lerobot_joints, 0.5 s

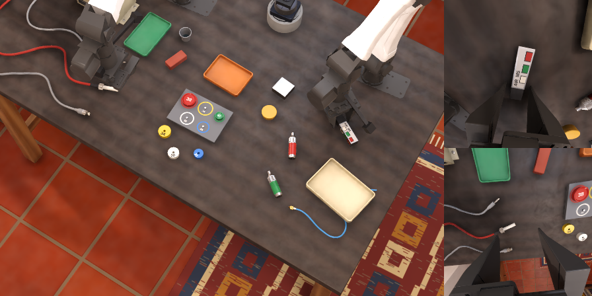R joints 0 26 73 83 89 0, 396 -295 121, -3 2 -100, -1 100 2, 75. L joints 20 -19 145 55 89 -108, 240 278 15, -2 0 -100, 79 -62 -2, 44. Camera 1154 409 1799, -36 -19 -91, -45 89 -1
{"right_j1.pos": 0.2, "right_j2.pos": 26.0, "right_j3.pos": 72.9, "right_j4.pos": 82.6, "right_j5.pos": 88.7, "right_j6.pos": -0.3, "right_grip.pos": 100, "left_j1.pos": 19.9, "left_j2.pos": -19.0, "left_j3.pos": 144.7, "left_j4.pos": 55.5, "left_j5.pos": 89.4, "left_j6.pos": -108.4, "left_grip.pos": 59}

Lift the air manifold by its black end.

{"right_j1.pos": 0.2, "right_j2.pos": 26.0, "right_j3.pos": 72.9, "right_j4.pos": 82.6, "right_j5.pos": 88.7, "right_j6.pos": -0.3, "right_grip.pos": 100, "left_j1.pos": 19.9, "left_j2.pos": -18.4, "left_j3.pos": 144.8, "left_j4.pos": 55.2, "left_j5.pos": 89.4, "left_j6.pos": -108.0, "left_grip.pos": 16}
